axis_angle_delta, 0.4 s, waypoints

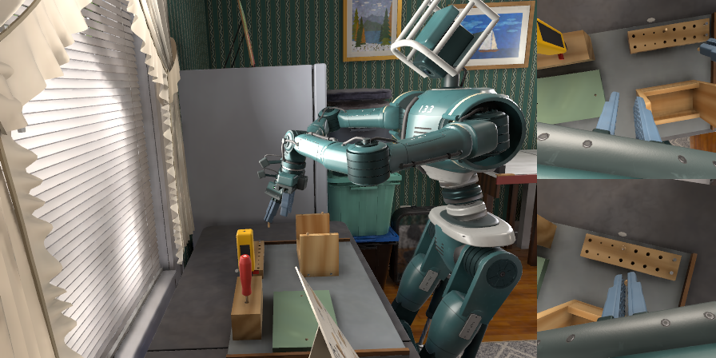R 560 -152 907, 41 20 -89, 44 -90 0, 6. L 507 30 993, 17 -9 -98, -39 -92 1, 22. Base. Camera 555 1122 1351, 0 -97 -23, -100 1 -4

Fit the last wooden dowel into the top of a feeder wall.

right position: -8.5 -4.9 3.6; rotation: 0.05 0.02 -1.00 4.3; gripper: 0.0
left position: 9.7 -4.8 0.9; rotation: -0.42 -0.89 -0.19 12.0
base: 0.0 0.0 0.0
